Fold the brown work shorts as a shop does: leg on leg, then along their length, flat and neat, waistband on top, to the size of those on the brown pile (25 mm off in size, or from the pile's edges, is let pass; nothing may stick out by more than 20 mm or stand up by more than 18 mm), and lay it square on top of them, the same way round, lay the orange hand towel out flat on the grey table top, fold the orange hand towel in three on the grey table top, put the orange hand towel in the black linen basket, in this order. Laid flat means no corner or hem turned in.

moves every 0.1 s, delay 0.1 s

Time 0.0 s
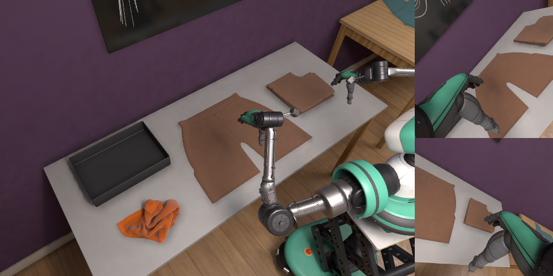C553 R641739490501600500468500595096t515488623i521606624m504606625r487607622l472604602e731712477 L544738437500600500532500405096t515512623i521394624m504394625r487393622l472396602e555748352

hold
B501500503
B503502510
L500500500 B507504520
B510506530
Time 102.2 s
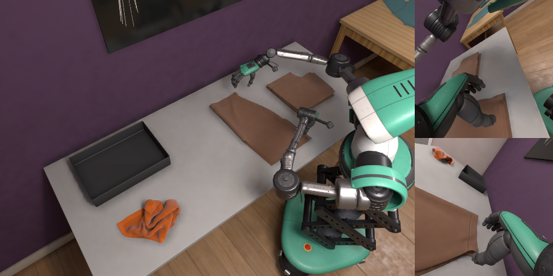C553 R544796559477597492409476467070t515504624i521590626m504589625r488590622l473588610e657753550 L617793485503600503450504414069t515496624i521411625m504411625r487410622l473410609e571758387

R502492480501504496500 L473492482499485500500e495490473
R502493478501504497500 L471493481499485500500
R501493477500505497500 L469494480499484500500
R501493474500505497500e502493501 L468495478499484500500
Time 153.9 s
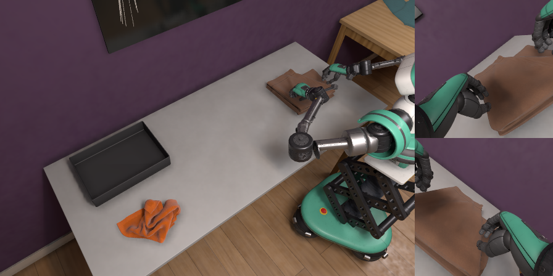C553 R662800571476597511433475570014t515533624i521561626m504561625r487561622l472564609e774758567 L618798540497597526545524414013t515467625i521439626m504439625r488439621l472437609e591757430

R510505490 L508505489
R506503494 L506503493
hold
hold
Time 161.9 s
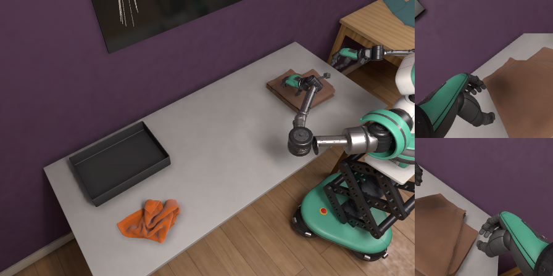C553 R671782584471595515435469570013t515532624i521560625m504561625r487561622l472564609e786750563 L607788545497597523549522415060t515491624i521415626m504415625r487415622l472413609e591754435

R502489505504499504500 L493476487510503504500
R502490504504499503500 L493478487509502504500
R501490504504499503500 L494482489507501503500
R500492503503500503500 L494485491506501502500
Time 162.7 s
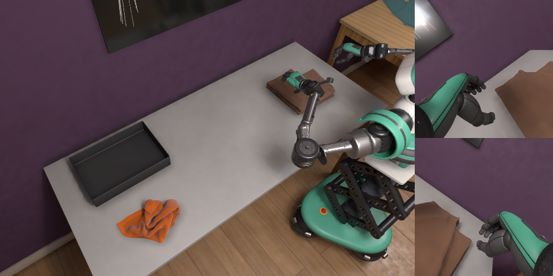C553 R671775587464591522437459566013t515532624i521560625m504561625r487561622l472564609e790749561 L603775538491591541543541419060t515491624i521415626m504415625r487415622l472413609e592750418

hold
hold
B500501500
B500502500
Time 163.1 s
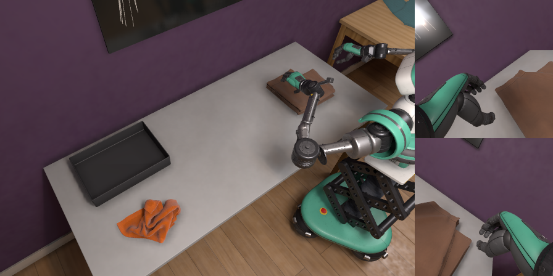C553 R671775587464591522437459566013t515532624i521560625m504561625r487561622l472564609e790749561 L603775538491591541543540419060t515491624i521415626m504415625r487415622l472413609e592750418

B500505500
B499508500
B499512500
B499515500
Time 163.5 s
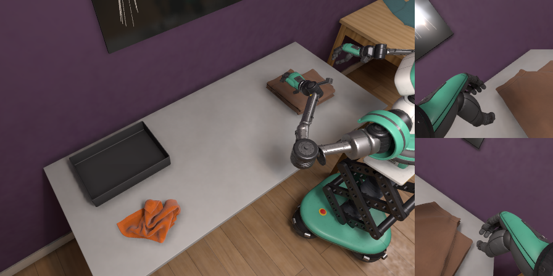C553 R669775586464591522437459566013t515532624i521560625m504561625r487561622l472564609e788749559 L601775537491591540543540419060t515491624i521415626m504415625r487415622l472413609e589750416

L500500499 B499519500
B498522500
B498525499
B498528499
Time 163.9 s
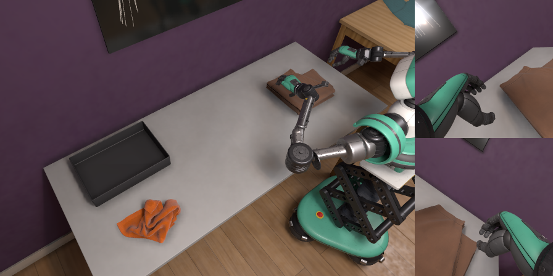C553 R662775580464591522437459566013t515532624i521560625m504561625r487561622l472564609e781749553 L594775531491591541543540419060t515491624i521415626m504415625r487415622l472413609e583750410

B497532500
B497535500
B497538499
B497540499
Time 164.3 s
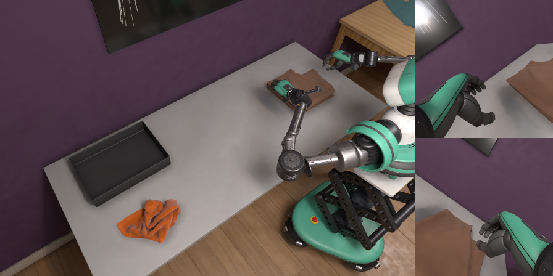C553 R652775570464591522437459566013t515532624i521560625m504561625r487561622l472564609e770749544 L584775522491591541543540419060t515491624i521415626m504415625r487415622l472413609e572750401

B496543500
B496546500
B496549499
B496551499
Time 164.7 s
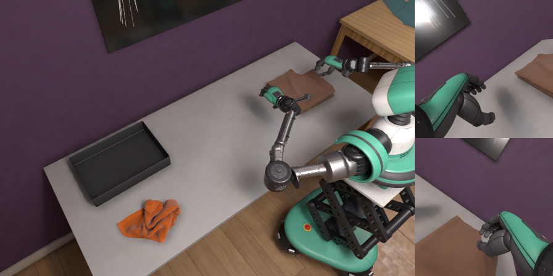C553 R640775560464591522437459566013t515532624i521560625m504561625r487561622l472564609e760749535 L572775511491591541543540419060t515491624i521415626m504415625r487415622l472413609e562750392

B496553499
B496555499
B496558499
B495560499
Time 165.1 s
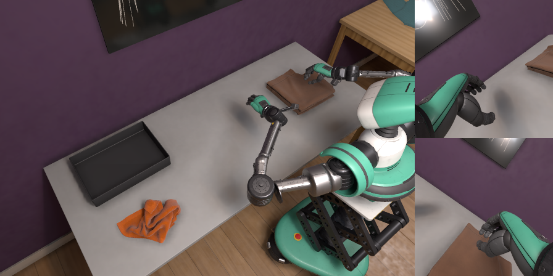C553 R623775545464591522437459567013t515532624i521560625m504561625r487561622l472564609e744749520 L555775497491591541542540419060t515491624i521415626m504415625r487415622l472413609e545750378

B495561499
B495562499
B495564500
B495566499
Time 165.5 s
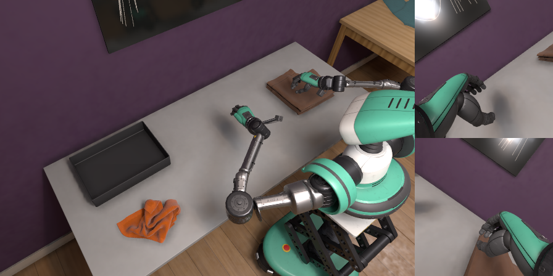C553 R604775529464591522438459567013t515532624i521560625m504561625r487561622l472564609e725749504 L536775480491591541542540419060t515491624i521415626m504415625r487415622l472413609e526750362

B495567499
B495567499
B495568499
B495568499
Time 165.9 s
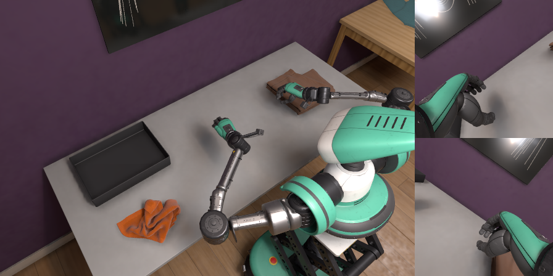C553 R580775508465591522438459567013t515532624i521560625m504561625r487561622l472564609e699749481 L512775460491591541542540419060t515491624i521415626m504415625r487415622l472413609e499750340

B494569499
B494569499
B495570499
B495569499
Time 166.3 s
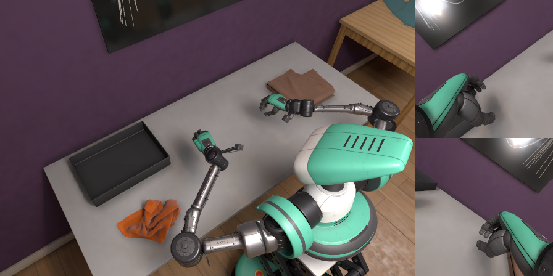C553 R562775492465591523438459567013t515532624i521560625m504561625r487561622l472564609e683749467 L493775444491591541542540419060t515491624i521415626m504415625r487415622l472413609e483750326

B495569499
B494568499
B495567499
B495566499
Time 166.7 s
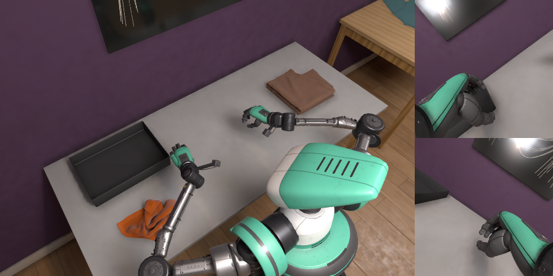C553 R540775474465591523438459567013t515532624i521560625m504561625r487561622l472564609e661749448 L471775426492591541542540418060t515491624i521415626m504415625r487415622l472413609e460750308

B495566499
B494565499
B495563499
B495561500
